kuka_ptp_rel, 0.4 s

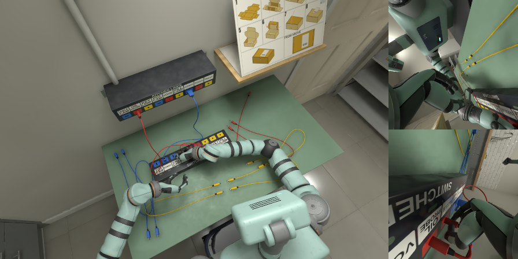R joints 88 31 -57 95 -152 57 134, 631 104 868, 79 10 -60, -13 99 -2, 1, tips 14 29 89, 15 48 92, 5 37 53. L joints 76 96 -48 119 -36 60 25, 480 161 970, 56 -66 -50, 77 64 0, 23, tips 12 -21 105, 18 -57 105, 3 -57 105. Torso joints 107. Base. Camera 250 174 1806, 43 -18 -88, -44 -90 -3

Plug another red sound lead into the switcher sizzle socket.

R: PTP_REL {A1 0.02, A2 -0.07, A3 -0.02, A4 0.10, A5 -0.19, A6 0.14, A7 0.12}
R: GRIP(7.0)
R: SET_thumb({thumb_x -0.3, thumb_y -8.4, thumb_z 2.0})
R: SET_index({index_x -1.2, index_y 9.0, index_z 1.5})
L: GRIP(22.9)
